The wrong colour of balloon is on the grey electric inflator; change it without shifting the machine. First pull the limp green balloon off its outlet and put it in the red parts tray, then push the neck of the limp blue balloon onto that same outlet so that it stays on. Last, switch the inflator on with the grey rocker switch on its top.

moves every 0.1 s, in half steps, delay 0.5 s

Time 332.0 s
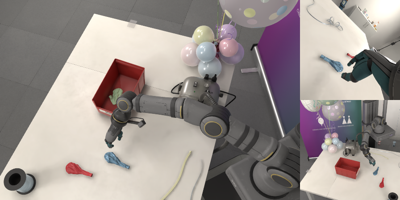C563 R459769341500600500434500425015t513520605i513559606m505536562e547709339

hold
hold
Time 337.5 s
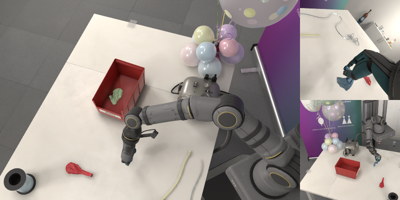C563 R473769327498600509459508409002t513529604i513551605m505538553e554694340

R523438588550506515500
R526438593551506518500
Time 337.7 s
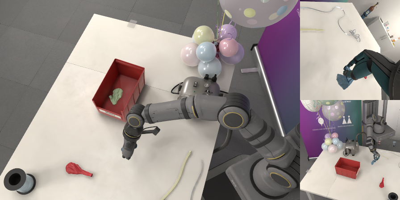C563 R474764332495597522458518411002t513529604i513551605m505538553e556688338

R531440596551508518500
R535440601550508519500t503514495
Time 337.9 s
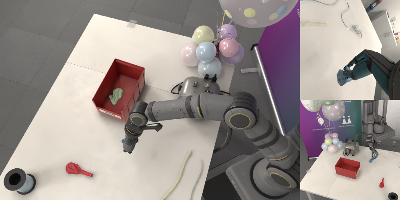C563 R475759339492593535456528415002t513529604i513551605m505538553e559682336

R540440605549508521500
R546442611548506523500
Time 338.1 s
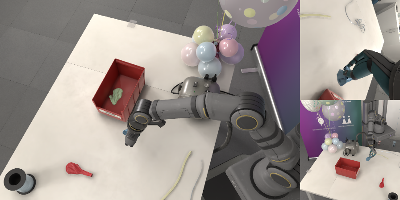C563 R476754346489587548453538420002t513529604i513551605m505538553e563677333

R552442615548504523500
R558446617546502524500
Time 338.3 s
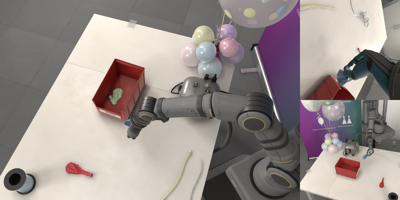C563 R478749354486579559450546427002t513529604i513551605m505538553e566673331

R567448618546500524500
R575452618544498525500
